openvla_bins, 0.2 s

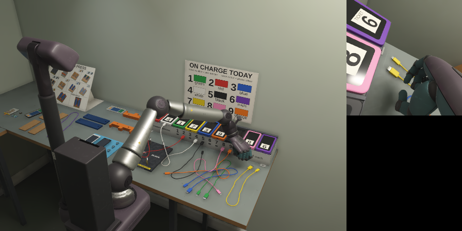R 342 220 1509, 0 87 49, 74 34 -59, 6, tips 18 32 106, 18 62 108, 6 43 74, -10 40 66, -21 39 60. Base. Camera 1802, 0 -87 -49

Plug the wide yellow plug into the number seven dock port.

142 140 120 128 132 131 14 128 128 128 128 128 128 128 128 128 128 128 128 128 128 128 128 128 128
